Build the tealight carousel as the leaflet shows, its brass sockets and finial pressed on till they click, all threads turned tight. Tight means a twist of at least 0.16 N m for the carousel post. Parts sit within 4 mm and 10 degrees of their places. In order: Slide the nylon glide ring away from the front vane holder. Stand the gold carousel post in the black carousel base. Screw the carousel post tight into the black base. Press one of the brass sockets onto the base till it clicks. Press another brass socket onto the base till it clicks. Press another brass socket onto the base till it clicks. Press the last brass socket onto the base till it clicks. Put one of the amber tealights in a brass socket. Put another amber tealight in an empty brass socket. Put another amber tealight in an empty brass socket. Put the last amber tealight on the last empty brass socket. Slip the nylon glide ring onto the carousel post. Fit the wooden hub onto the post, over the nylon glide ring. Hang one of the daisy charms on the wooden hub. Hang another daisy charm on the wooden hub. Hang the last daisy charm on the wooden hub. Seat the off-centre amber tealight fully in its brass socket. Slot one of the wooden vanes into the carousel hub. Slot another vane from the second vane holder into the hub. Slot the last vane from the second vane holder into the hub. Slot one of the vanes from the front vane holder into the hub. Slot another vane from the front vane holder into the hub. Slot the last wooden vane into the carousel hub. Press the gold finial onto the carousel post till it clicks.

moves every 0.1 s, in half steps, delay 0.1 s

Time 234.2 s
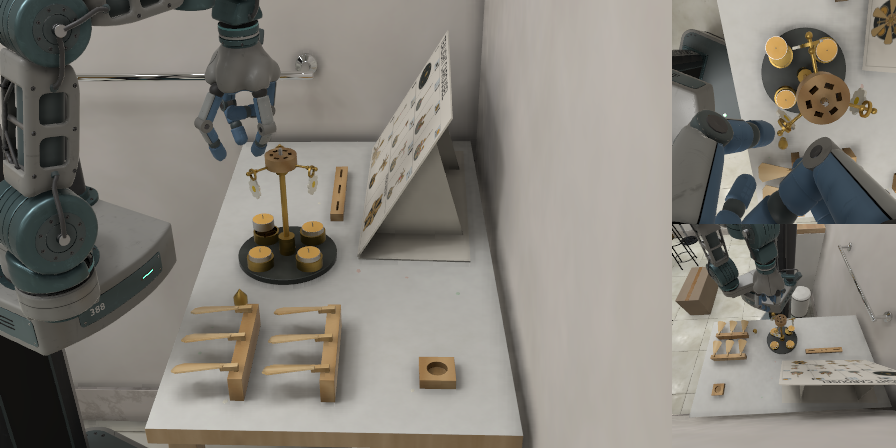C531 R463639550500600500559500419029t500476657i477500598m500524657r449500658e410575501

hold
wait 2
Rt500484500i503500511m500491499r511500500
Rt500483501i505500514m500484493
Rt500482500i506500513m500484492r511500500
Rt500480500i507500514m500485492r510500500
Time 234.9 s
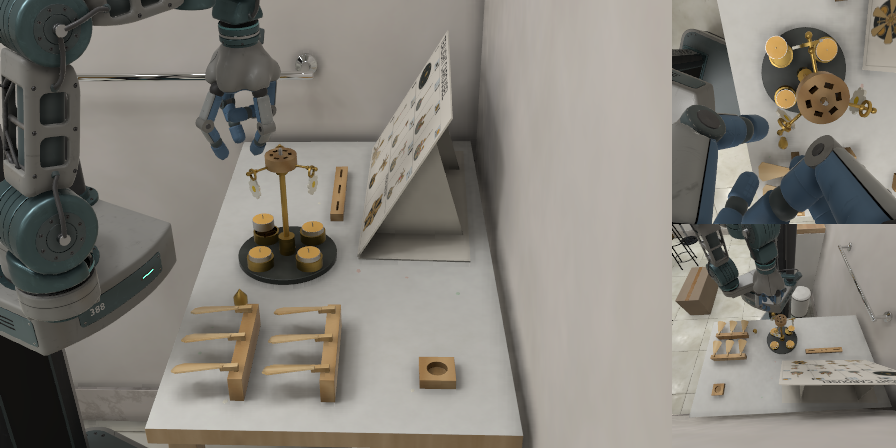C531 R463639550500600500559500419034t500464658i479500605m500518656r455500658e410575501

Ri508500513m500485491
Ri508500513m500486490
Ri509500513m500486490
Ri510500512m500487489
Ri510500512m500488488
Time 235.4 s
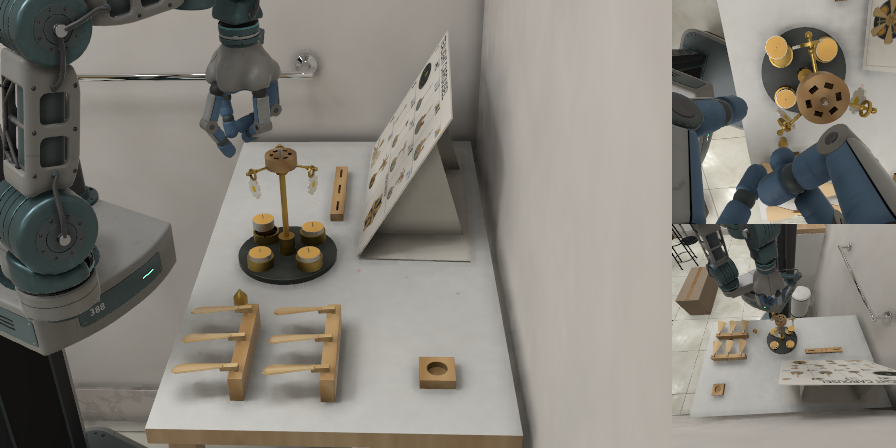C531 R463639550500600500559500419033t500445658i489500623m500497643r465500658e410575501

Ri511500512m500488488
Rm500488488
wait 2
R480512520500494498500
R459526537500486498500
R447530545500482500500
R449530543500480500500
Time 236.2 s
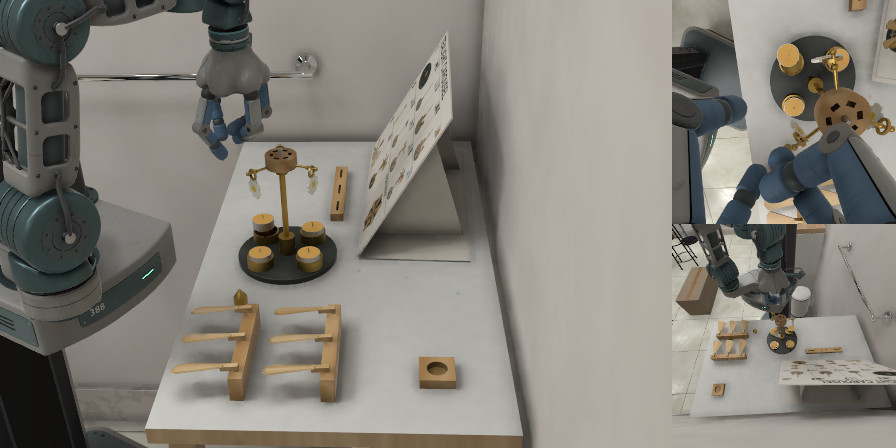C531 R458643555501600500564499423032t500445658i489500624m500496643r465500658e409575501

R465546541500480500500
R483564544500478500500
R501572540496478494500
R509568534492480486500
R509558526488484478500
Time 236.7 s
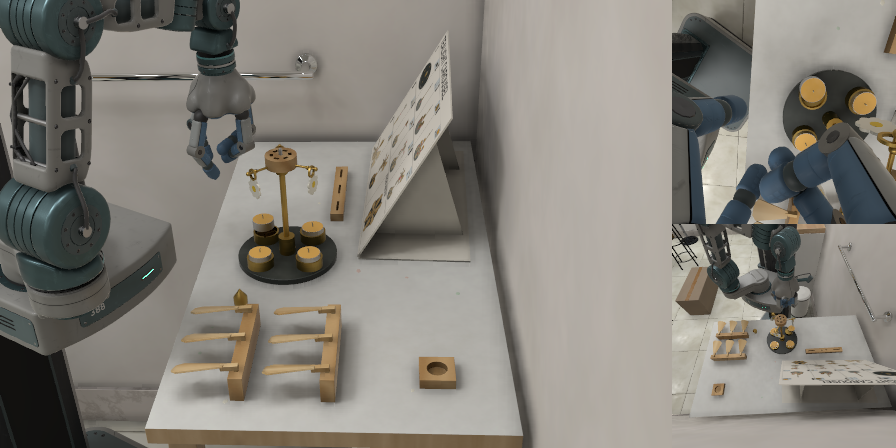C531 R452658566504600498577496437032t500445658i489500624m500496643r465500658e411576507

R510548522487486474500e519500542
R508540518483488472500e521498548
R510538518483490470500e519500556
R508538518481490470500e515506566
R510540518483490472500e513510572
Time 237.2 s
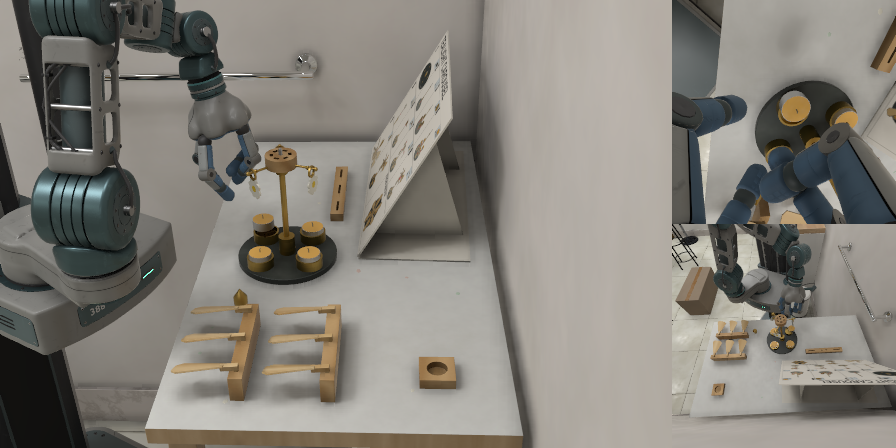C531 R455670571527595486580469448032t500445658i489500624m500496643r465500658e416576519

R512542518484490480500e509510568
R512536516490490488500e509508556
R508522508494494494500
hold
hold
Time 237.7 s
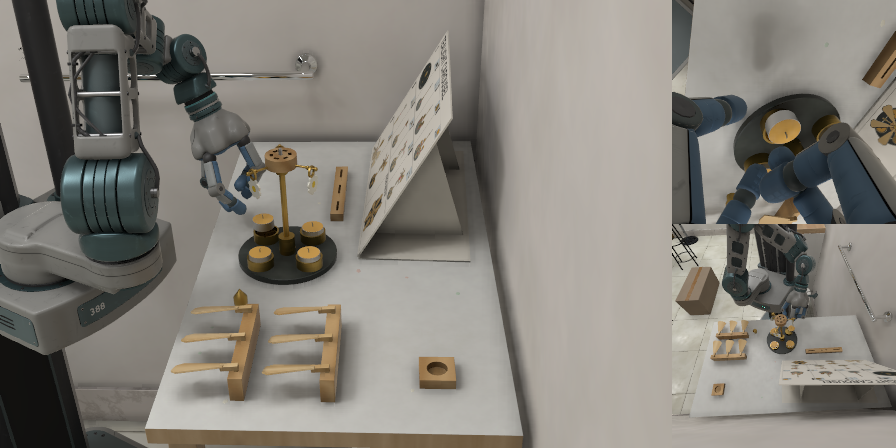C531 R458678574540589478578454458032t500445658i489500624m500496643r465500658e419578534

hold
hold
hold
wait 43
R488500506
R480500510
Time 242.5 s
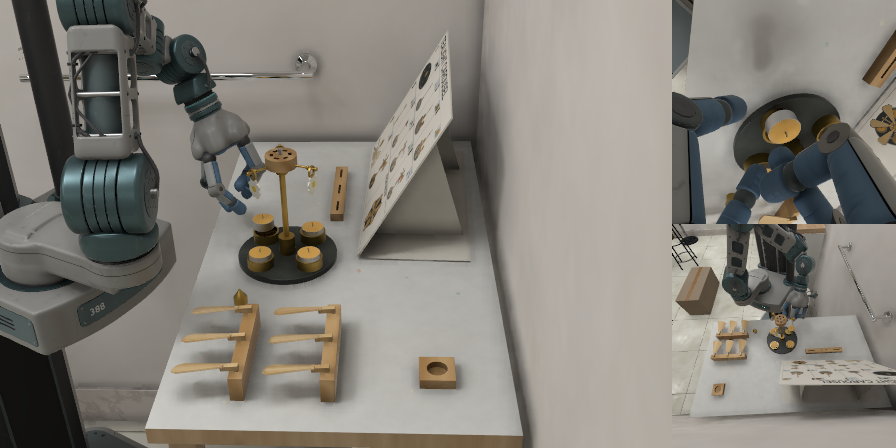C531 R458678574540589479578454458032t500445658i489500624m500496643r465500658e419578534

R484500510
hold
hold
hold
Rt500498500i498500503m500515510
Ri511500512
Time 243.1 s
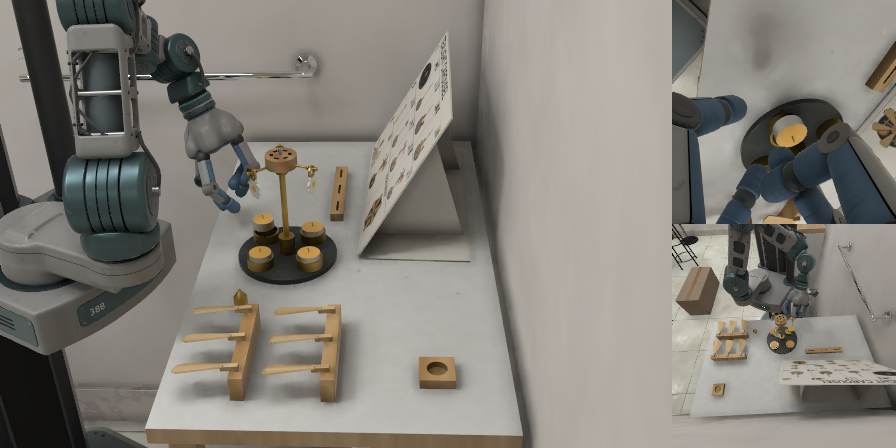C531 R455678576541589479578454458032t500444658i489500624m500496643r465500658e418579535

Rt500498500
Ri511500511m500514506
Ri512500511m500513505
Ri513500510m500512504
Ri514500509m500513503
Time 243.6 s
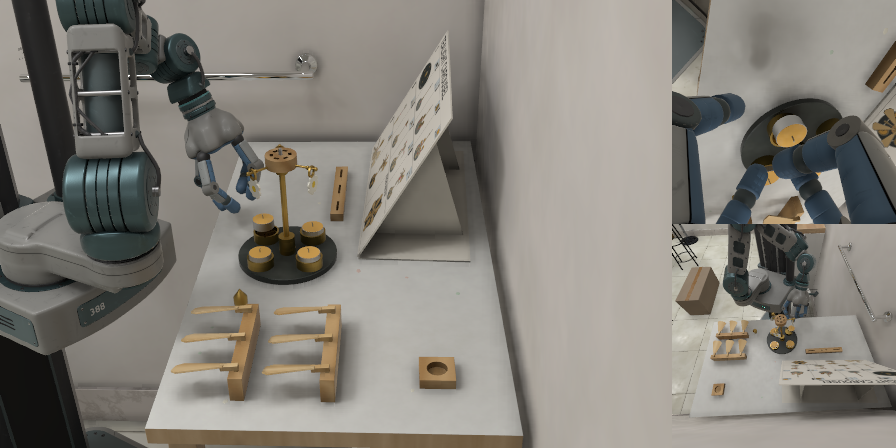C531 R455678576540589479578454458055t500443658i503500640m500517655r465500658e418578535

Ri514500508m500510502
Ri515500508
Ri515500507m500503501
Ri512500506
Ri509500505
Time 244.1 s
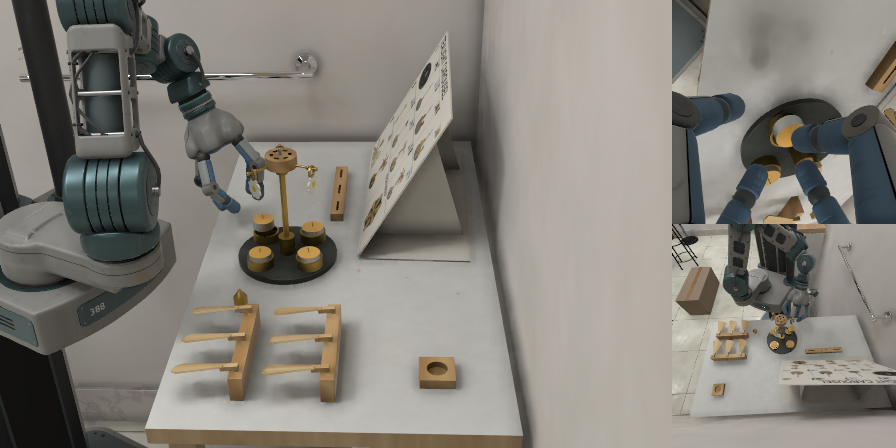C531 R455678576541589479578454458066t500442658i524500651m500528657r465500658e418578535

Ri507500504
Ri506500504m500493501
Ri505500503m500484494
Rm500484493
Rm500484493
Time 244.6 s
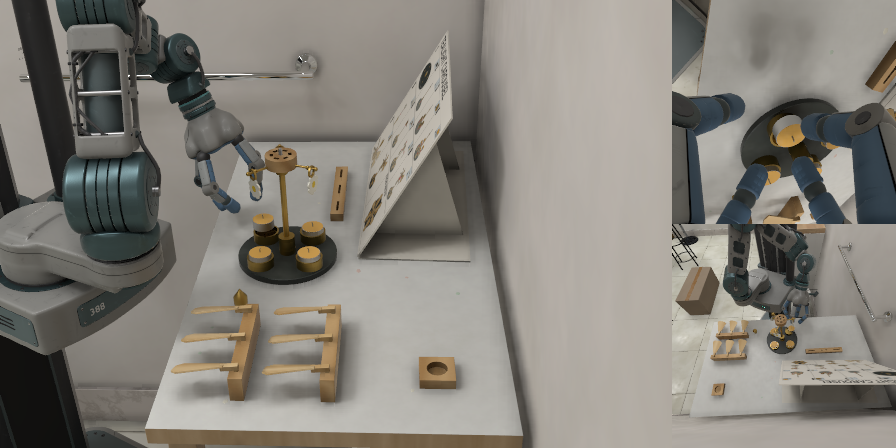C531 R455678576541589479578454458058t500442658i534500657m500520656r465500658e418578535

Rm500485491
Rm500485491
Rm500486490
Rm500487490
Rm500487489
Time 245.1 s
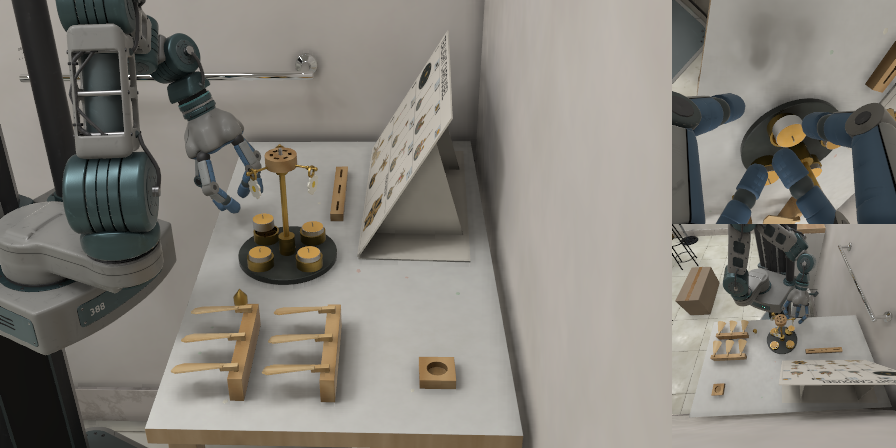C531 R455678576541589479578454458037t500442658i535500658m500498643r465500658e418578535

Rm500488488
Rm500489488
Rm500490487
Rm500492489
R500502500500502500500m500495491
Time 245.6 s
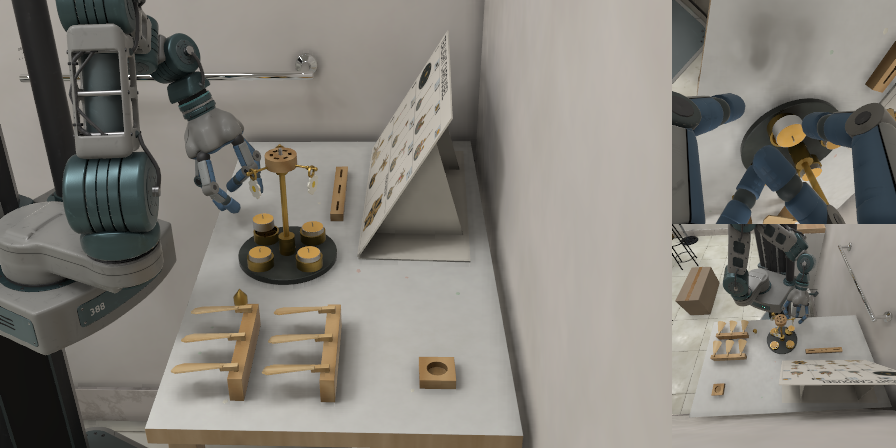C531 R455678576541589479578454458020t500442658i535500658m500482626r465500658e418578535

R508510496500508500500m500497493
R516516494500514500500m500498494
R520520494500518502500m500499494
R520520492500516502500m500499494
R518520492502512500500m500500494
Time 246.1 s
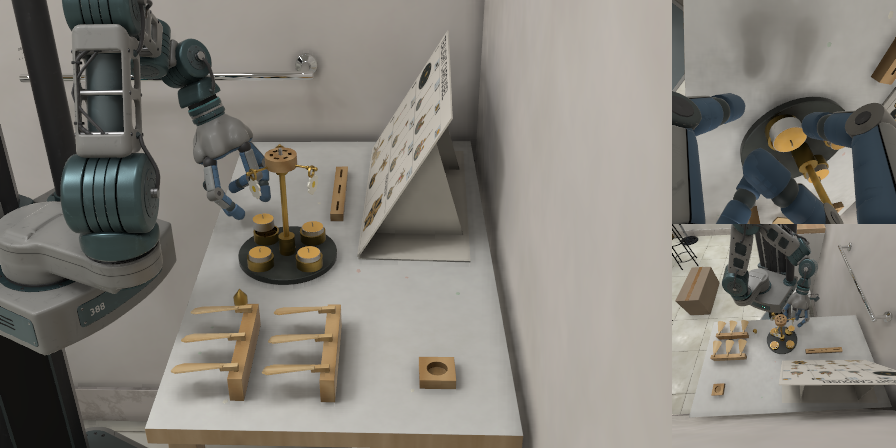C531 R458681574537589474574455450016t500442658i535500658m500477616r465500658e420580538

R516520490m500500495
R514520490m500500496
R512520490500500500500
R508512494
hold
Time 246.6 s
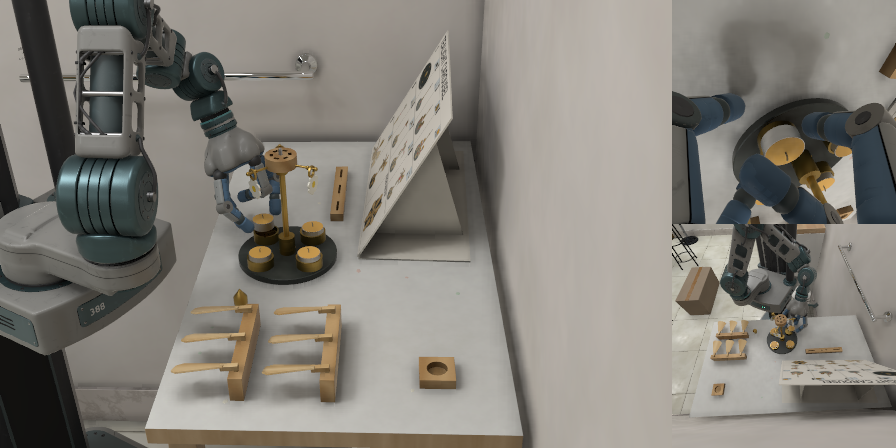C531 R462687572536589473572455447015t500442658i535500658m500477610r465500658e422582540

hold
hold
Rt500508500i491500500r509500500
hold
Ri491500500r509500500
Rr505500500
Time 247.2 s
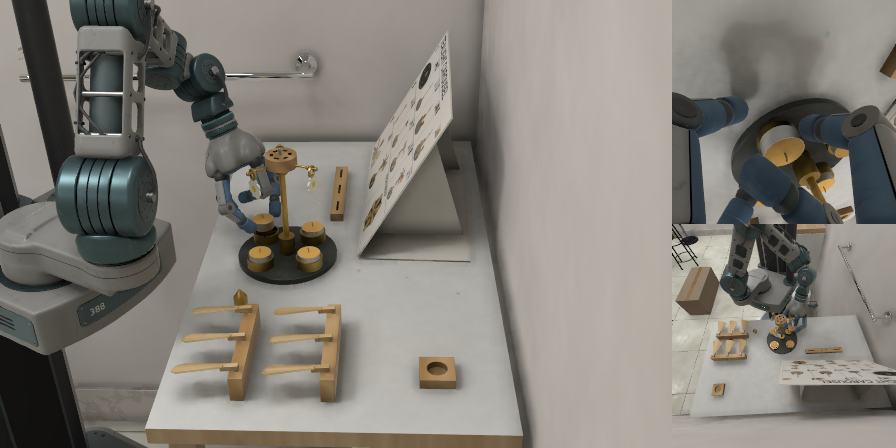C531 R462687572537589474572455447010t500448658i529500658m500477610r471500658e422582540

Ri495500499r505500499
Ri493500498r508500498
Ri490500497r510500497
Ri488500496r512500496
Ri486500495r514500495
Ri485500493r515500494
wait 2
R502500494
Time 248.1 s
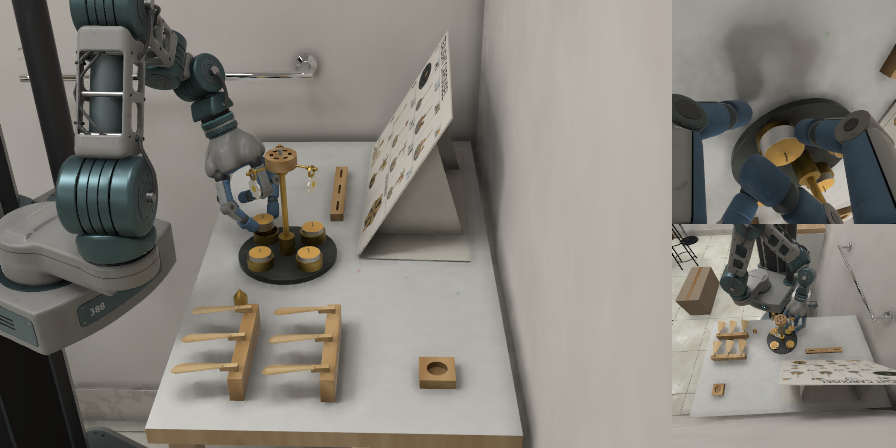C531 R462687572537589474572455447008t500450658i526500658m500477610r474500658e422582540

R506498490498500500500
R506498484
R506498482
hold
R502500496
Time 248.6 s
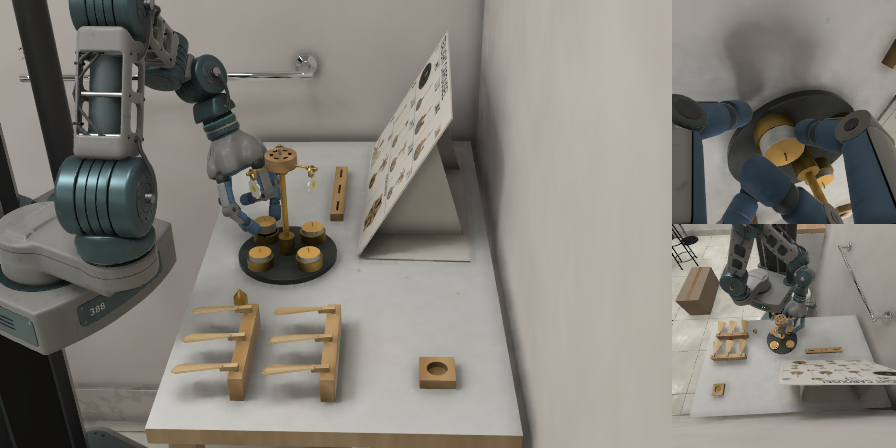C531 R463686569537589473572454448008t500450658i526500658m500477610r474500658e422581539

hold
hold
hold
R500500498
hold
R498502498
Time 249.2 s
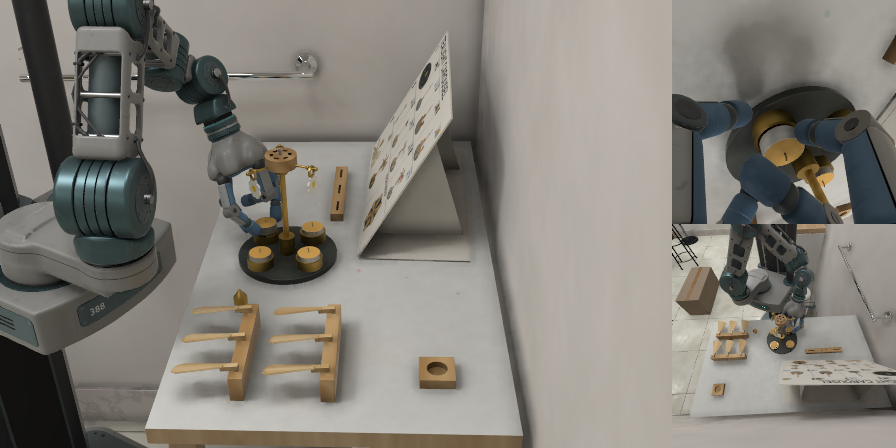C531 R464686568537589473572454448008t500450658i526500658m500477610r474500658e422581538

R498508498
R500512498
R500512498
R500508500
hold
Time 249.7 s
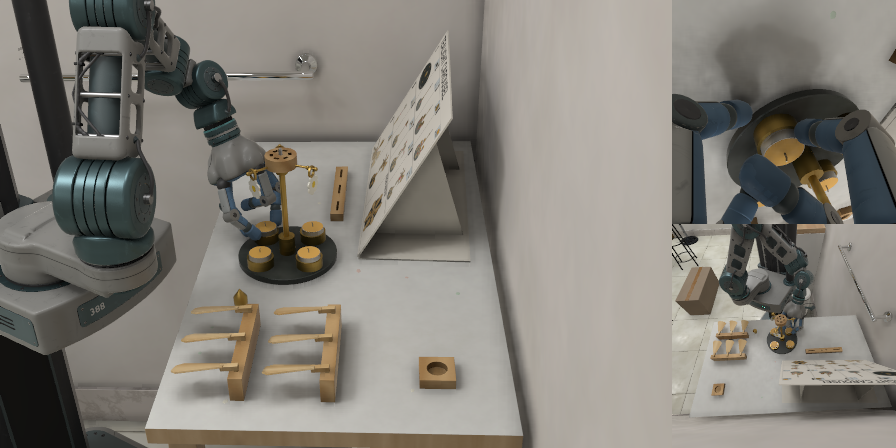C531 R464689568537589473572454447008t500450658i526500658m500477610r474500658e422582539

Ri497500499r503500498
Ri496500499r505500497
Ri494500498r507500496
Ri508500500r493500499
Ri507500499r493500499
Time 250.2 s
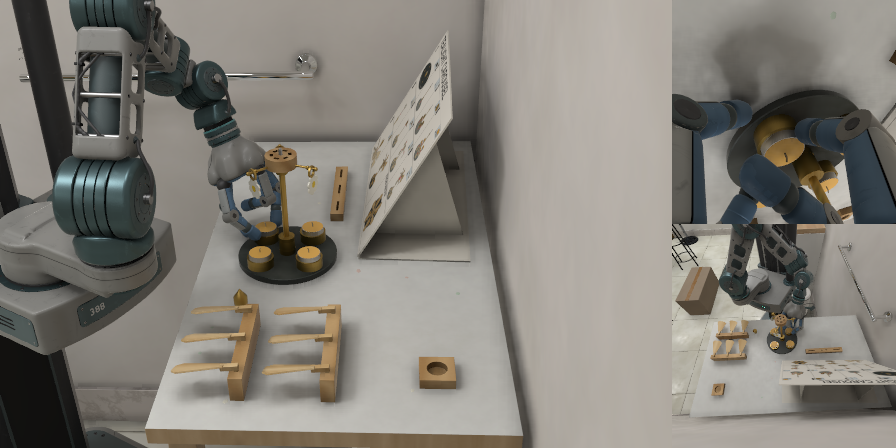C531 R464689568537589473572454447008t500450658i527500658m500477610r474500658e422582539

Rr493500499
Ri508500499r490500501
Ri507500500r493500501
Ri505500500r495500501
hold
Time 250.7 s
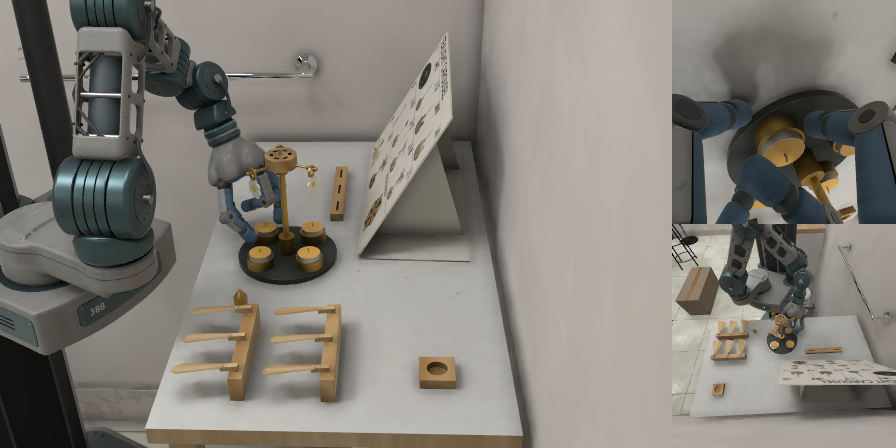C531 R464689568537589473572454448008t500450658i537500657m500477610r462500658e422582540

hold
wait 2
R484484510
R470466521
R463460527
R464466523
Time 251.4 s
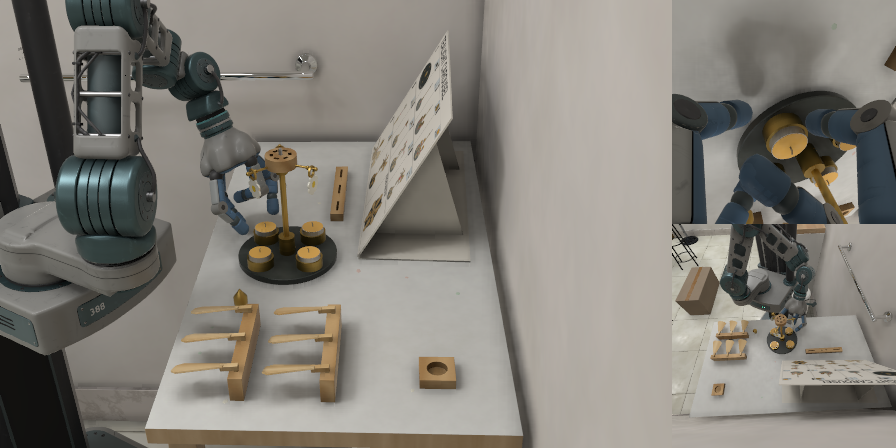C531 R460684571537589473572454448008t500450658i539500657m500477610r461500658e421581539

R462480515
R458494505
R454504501
R456506501e492494504
R474504499
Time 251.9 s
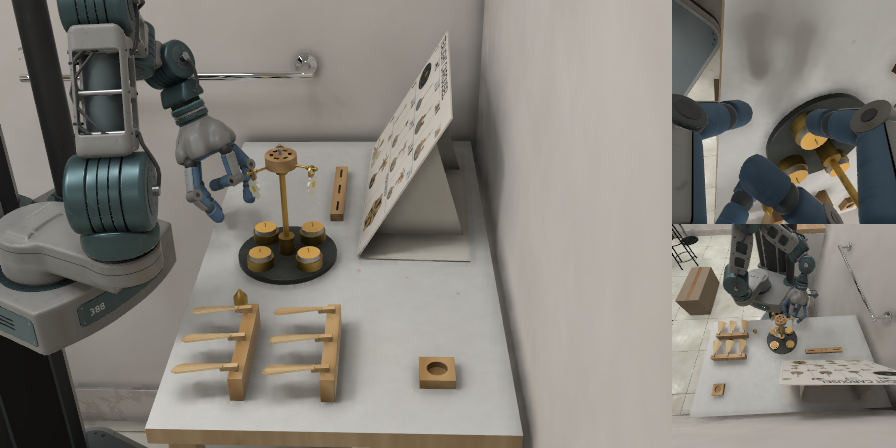C531 R449681574537589473572454448008t500450658i539500657m500477610r461500658e417580538

R492502500
hold
hold
R500500502
Rt500498500i505500502m500503506r495500501
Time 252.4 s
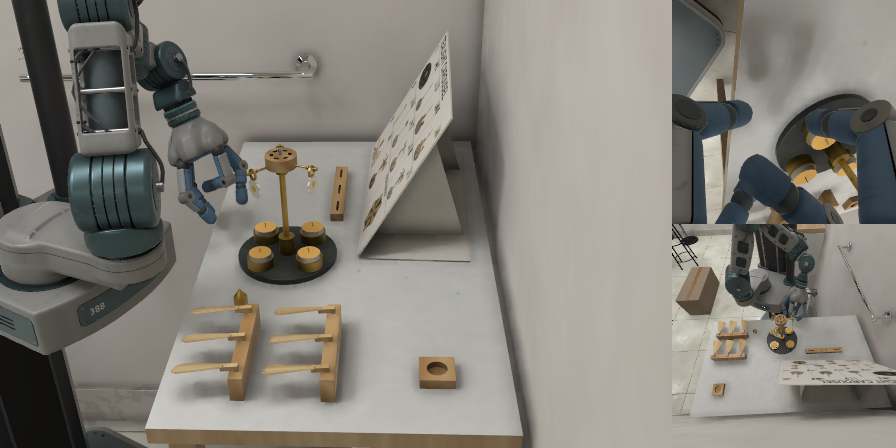C531 R447682574537589473572454448008t500450658i539500657m500477610r461500658e417579539

Rt500487503i522500504m500521532r481500503
Rt500473503i554500499m500563552r450500501
Rt500464500i567500489m500594546r425500484
Rt500469497i560500482m500598521r440500484
Rt500481497r463500483
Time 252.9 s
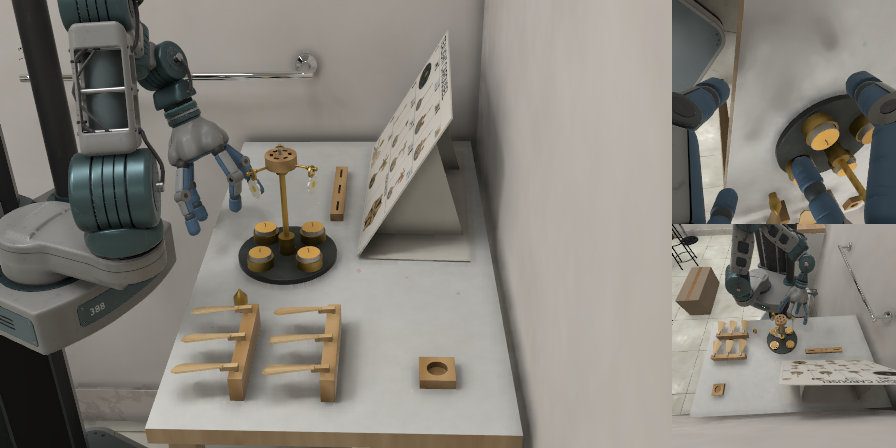C531 R447682574537589473572454447102t500420660i592500657m500541663r411500659e417579539

Rt500492498i517500489m500537493r472500484
Ri511500491r468500480
Ri508500493r465500476
R494484494500504502500t500512500m500490499
R496452498504508504500r467500478
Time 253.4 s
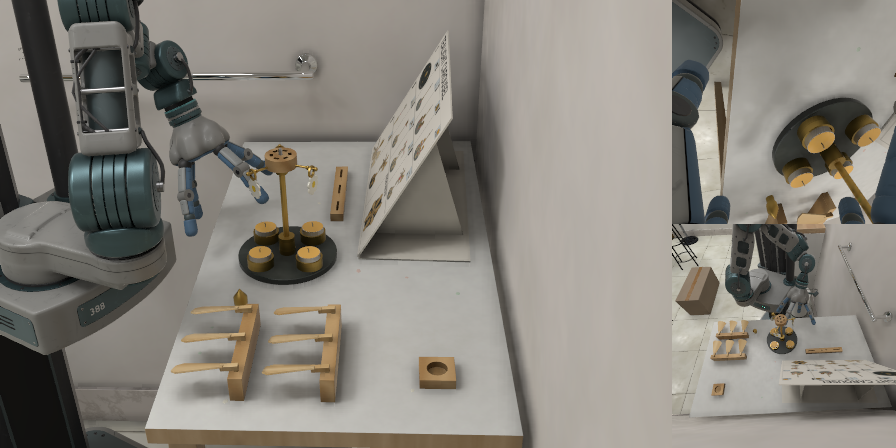C531 R447682575538589474572455447160t500407657i622500640m500593658r408500659e417579539

R496432500510512510500t500511500m500489500r468500479
R496436496514512520500t500511499m500490499
R500446498517510526500t500511500m500489500r488500490
R504452496519510528500t500511500m500489500
R506454496521510530500t500512500m500488500
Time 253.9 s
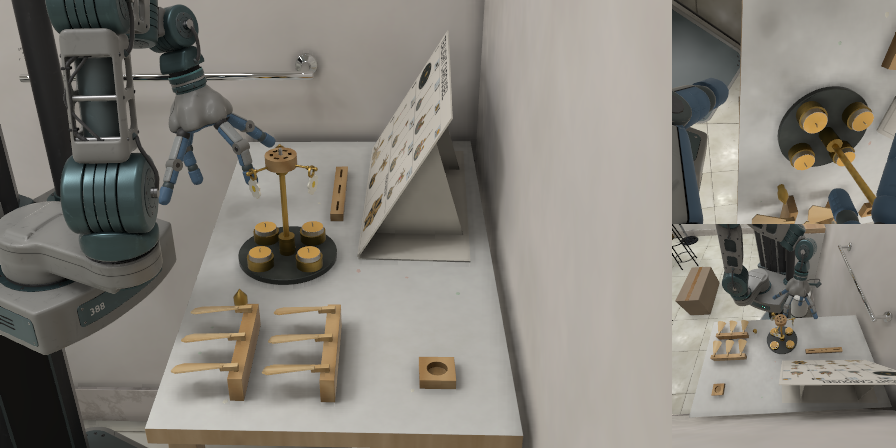C531 R446667575523596484572472437128t500427658i624500638m500575658r376500639e419575525

R506452496523510530500t500512500m500488500
R508444492519512526500t500511500m500489500
R510434486514514518500t500512500m500488500
R518426478510516510500t500512500m500488500
R531416465504520504500t500512500m500488500
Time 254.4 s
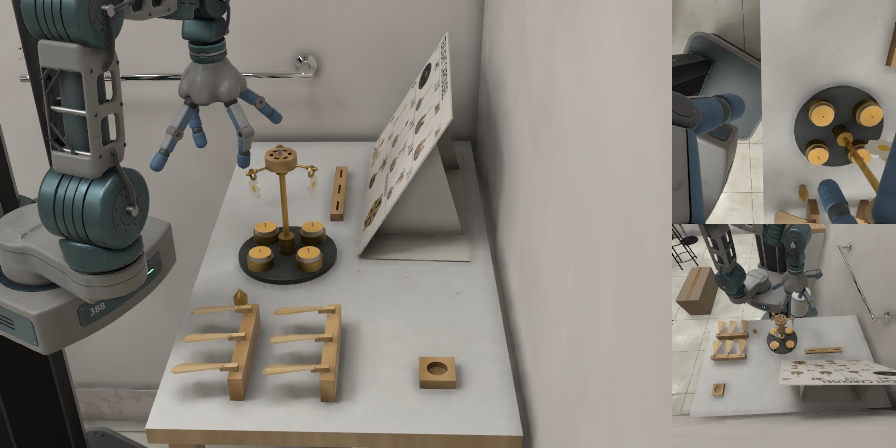C531 R448652574501600499568498427094t500445658i624500638m500558658r376500638e418574511

R543422447500522502500t500512489m500488498
R553438435500524502500t500512479m500488488
R561460423500524500500t500513472m500488480
R568482415498524500500t500511479m500487472
R568504413498524500500t500511489m500488479
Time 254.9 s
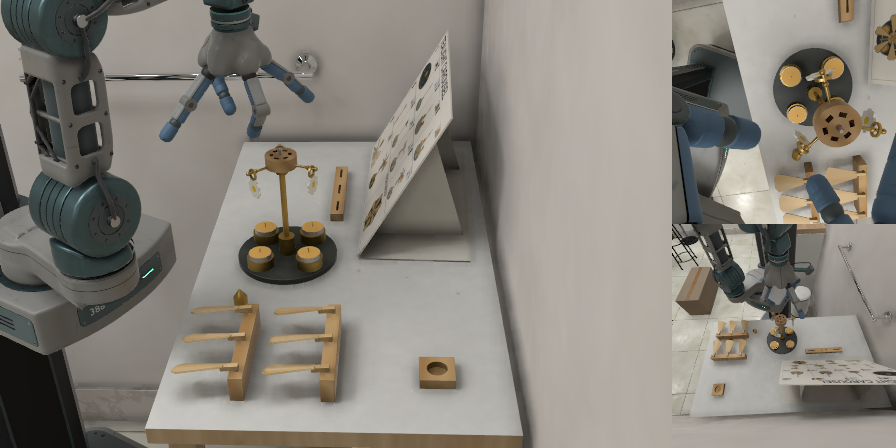C531 R461636558500600501552501415055t500465634i624500638m500540645r376500638e414573503

R566520415498524500500t500510497m500489487
R562534415498524500500t500512499m500490495
R558546417500524498500t500505499m500488498
R554556421500524498500t500505499m500492499
R549564425498524498500t500503500m500495500
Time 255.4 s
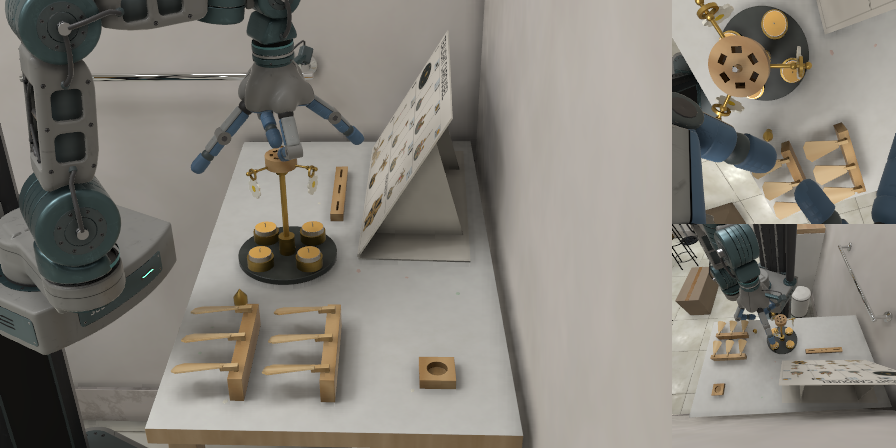C531 R477644535499600501533501405025t500479627i624500638m500523628r376500638e414574500

R545572429498522500500t500501500m500500499
R541578431496522502500t500503498i499500501m500495496r503500502
R535584435496522506500t500501500i501500500m500497500r501500500
R533588439496522510500t500503498i499500501m500495497r502500502
R529592443496522514500t500506495i495500504m500491493r504500503
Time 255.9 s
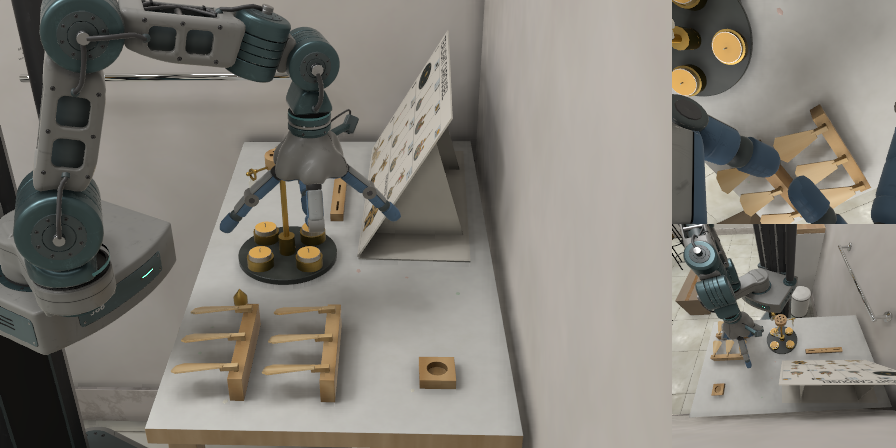C531 R488663517495600499513500401016t500483626i624500638m500518626r378500639e423576500

R523594446500522514500t500501500i499500501m500498500r499500500e570538489
R517586454502518510500t500498503i502500499m500502504r498500498
R513568462502514506500
R508542478500510504500m500504503
R504520492
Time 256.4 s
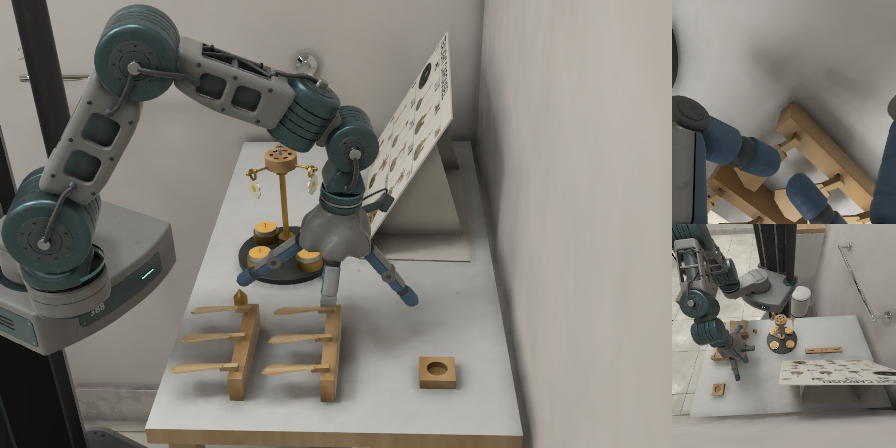C531 R493684505484599501496500400014t500483627i624500638m500516627r376500638e439584497

Rm500501500
hold
hold
R498514502
R496528502500498498500
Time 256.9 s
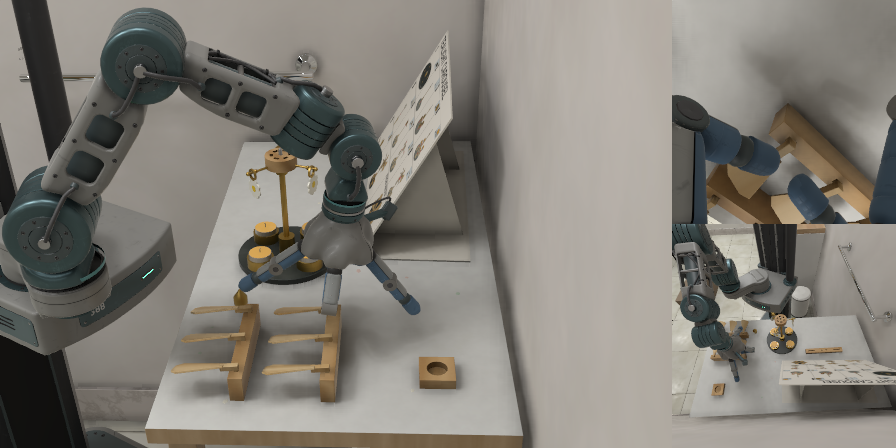C531 R493686504484599501495500400016t500483628i624500638m500518627r376500638e441585497

R498530502
R500520500
R498516500
R500516500
R500510500
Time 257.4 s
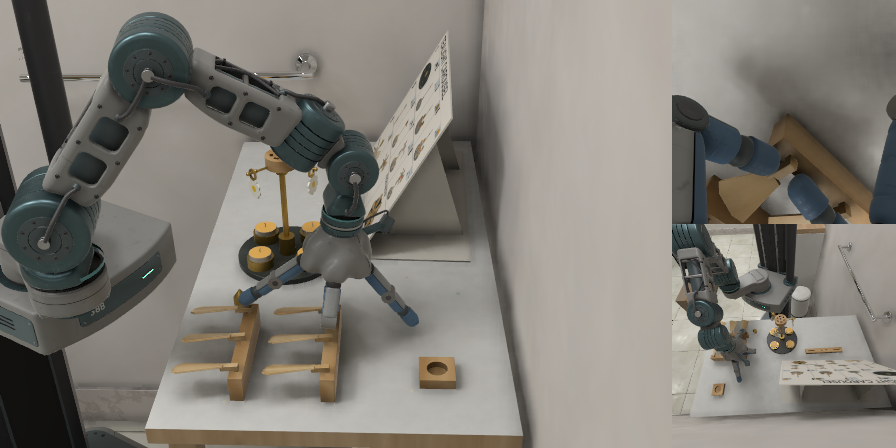C531 R492692505485599501496500400016t500483628i624500638m500518627r376500638e443587497

hold
R500504498
Rm500500501
hold
Rt500504501m500496501
hold
Rt500504501m500496501
Rt500504501m500496501
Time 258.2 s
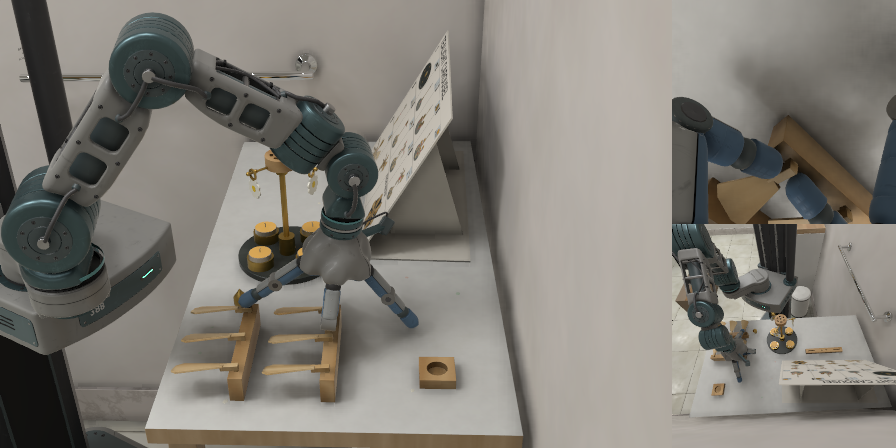C531 R492693505485599501496500400009t500486627i624500638m500514627r376500638e443587497

Rt500504501m500496501
Rt500501499m500498498
Rt500504495i497500503m500492492r503500503
Rt500508491i494500506m500486485r507500506
Rt500509490i493500506m500485484
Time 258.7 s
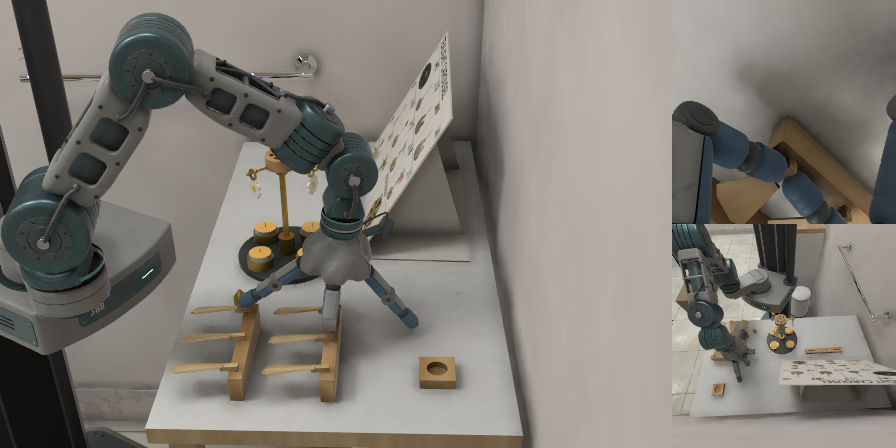C531 R492693505485599501496500400003t500489626i624500638m500512626r376500638e443587497

Rt500509492i493500506m500486486r507500506
Ri493500506m500486487
Ri493500505
Ri494500505r507500506
Rt500509493i506500495r497500497
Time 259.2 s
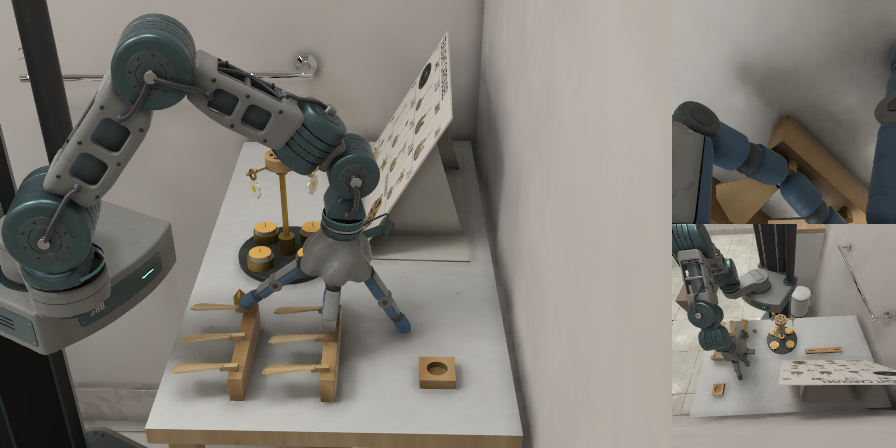C531 R492693505484599501496500400001t500490625i614500647m500510625r378500640e444587497

Ri507500494r495500495
Ri506500495r492500492
Ri505500495
Ri508500492r499500499
Ri508500493r502500503
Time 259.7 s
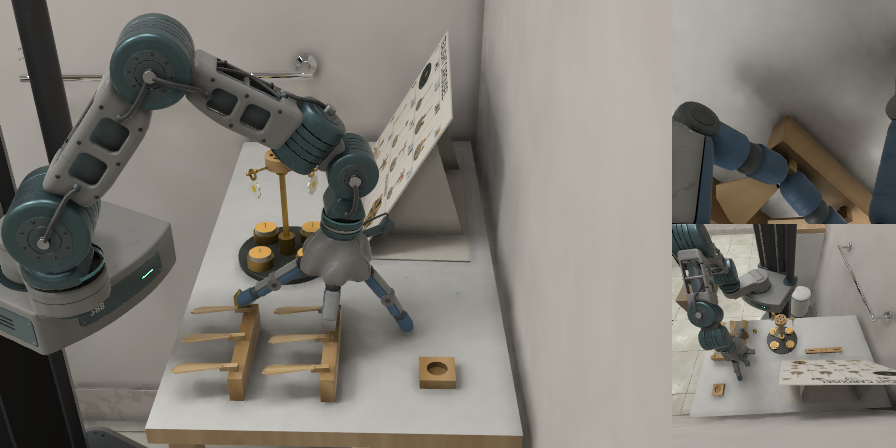C531 R492693505485599501496500400001t500490625i618500643m500510625r372500634e443587497

hold
hold
hold
hold
R500480500500498500500
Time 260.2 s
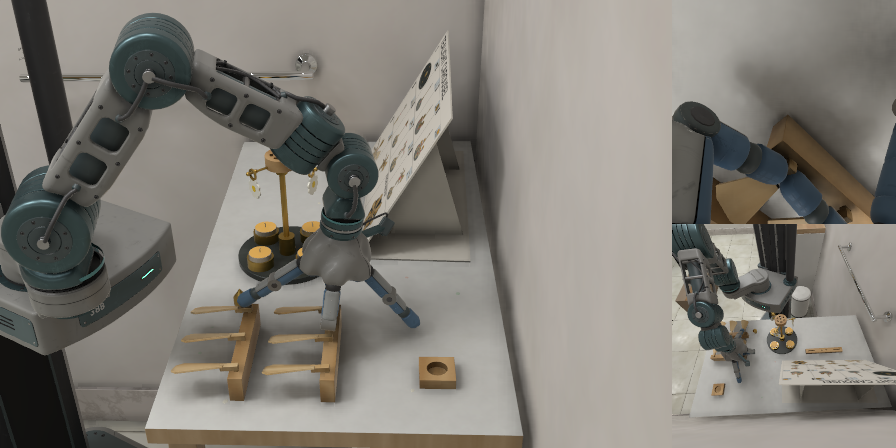C531 R492693505485599501496500400001t500490625i626500636m500510625r374500636e443587497

R500456504500494500500
R494438514502484498500
R487434526502472498500
R481436538500466498500
R479442546500464498500
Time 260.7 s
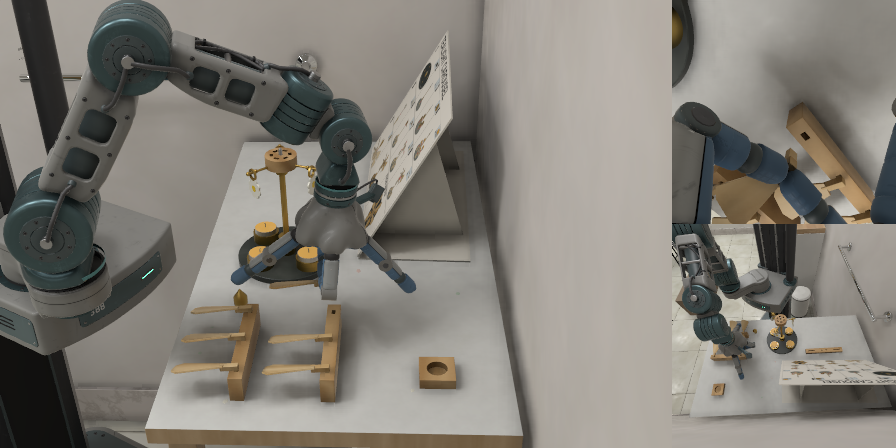C531 R491680508487599500511501401000t500490626i626500636m500510626r374500636e437583498

R477446550502464500500
R477448550502462500500
R477448548500462500500
R477448548500464500500
R481448544500464500500
